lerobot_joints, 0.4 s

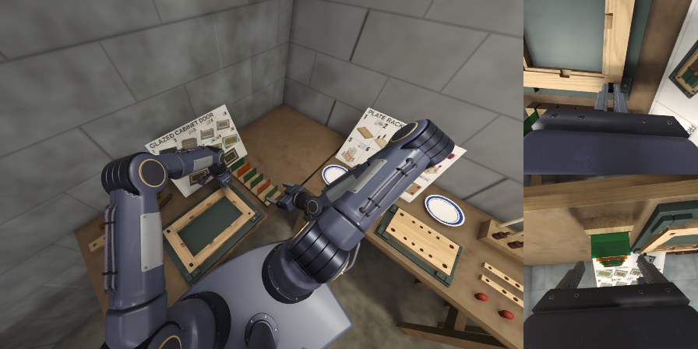R joints 73 41 21 144 -49 -43 -40, 352 -280 85, 78 25 -57, -30 95 0, 98. L joints -26 72 4 69 -27 52 -26, 519 -81 46, 0 -1 -100, 95 30 0, 9. Torso joints 582. Base. Camera 37 -36 768, 52 -27 -81, -46 -89 0
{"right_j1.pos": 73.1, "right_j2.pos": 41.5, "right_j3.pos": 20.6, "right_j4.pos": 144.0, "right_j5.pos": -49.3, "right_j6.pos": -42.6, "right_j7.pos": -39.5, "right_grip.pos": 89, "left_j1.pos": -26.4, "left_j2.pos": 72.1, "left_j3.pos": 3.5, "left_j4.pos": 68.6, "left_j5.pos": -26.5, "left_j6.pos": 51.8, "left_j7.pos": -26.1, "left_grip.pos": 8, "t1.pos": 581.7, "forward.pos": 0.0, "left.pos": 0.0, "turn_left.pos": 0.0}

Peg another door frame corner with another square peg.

{"right_j1.pos": 73.1, "right_j2.pos": 41.5, "right_j3.pos": 20.6, "right_j4.pos": 144.0, "right_j5.pos": -49.3, "right_j6.pos": -42.6, "right_j7.pos": -39.5, "right_grip.pos": 89, "left_j1.pos": -26.1, "left_j2.pos": 73.2, "left_j3.pos": 3.3, "left_j4.pos": 68.4, "left_j5.pos": -26.7, "left_j6.pos": 50.8, "left_j7.pos": -26.0, "left_grip.pos": 0, "t1.pos": 581.7, "forward.pos": 0.0, "left.pos": 0.0, "turn_left.pos": 0.0}
